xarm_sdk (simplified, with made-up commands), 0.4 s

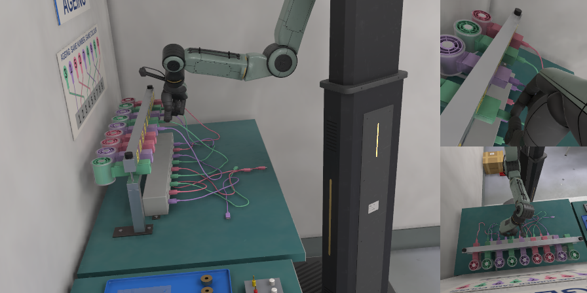R 367 429 169, -4 25 -97, 78 -59 -19, 0, tips 21 47 128, 25 65 132, 8 54 76, -13 51 68. Base. Camera -1086 1089 713, 80 -47 -38, -53 -84 -7
arm.set_servo_cartesian([366.9, 429.2, 169.4, -168.9, -10.0, 50.8])
arm.set_gripper_position(0)
arm.move_thumb(21.1, 47.1, 128.3)
arm.move_index(24.6, 64.8, 132.4)
arm.move_middle(8.2, 53.8, 76.2)
arm.move_ring(-13.5, 51.5, 68.0)
base.move(0.0, 0.0, 0.0)

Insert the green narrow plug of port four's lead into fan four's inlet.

arm.set_servo_cartesian([367.3, 428.6, 170.4, -164.9, -9.8, 50.5])
arm.move_thumb(22.7, 54.5, 124.5)
arm.move_index(26.6, 55.0, 126.8)
arm.move_middle(8.2, 53.8, 75.8)
arm.move_ring(-13.5, 51.5, 67.1)
